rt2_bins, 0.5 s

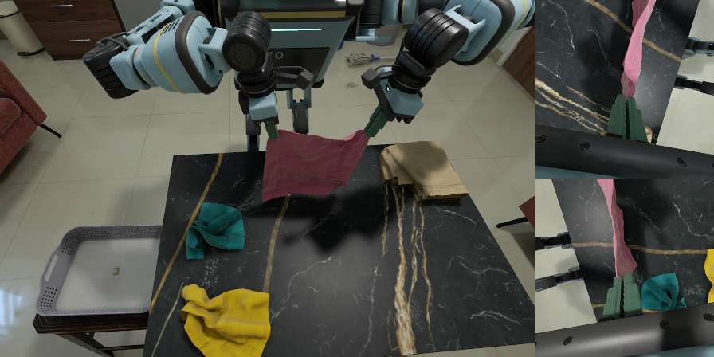R 477 -63 1029, -1 22 -98, 100 0 -1, 2. L 479 158 1028, 1 -20 -98, -100 -1 0, 2. Base. Camera 918 -103 1471, -58 4 -81, 6 100 1

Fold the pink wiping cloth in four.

0 128 128 128 128 128 128 255 128 128 128 128 128 128 245 128 128 128
